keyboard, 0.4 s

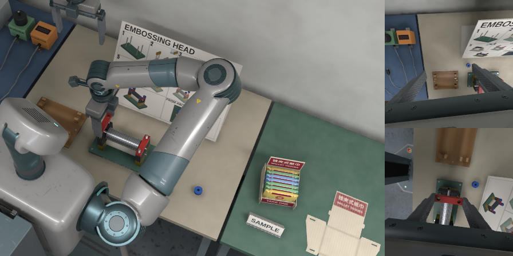R -130 1478 849, -1 100 0, 38 0 93, 75. L -214 1324 1076, 0 100 0, 96 0 -27, 128. Base. Camera 1617, 9 86 49, 99 -10 0

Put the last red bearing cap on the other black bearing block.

R> a2 f7 l1 x10
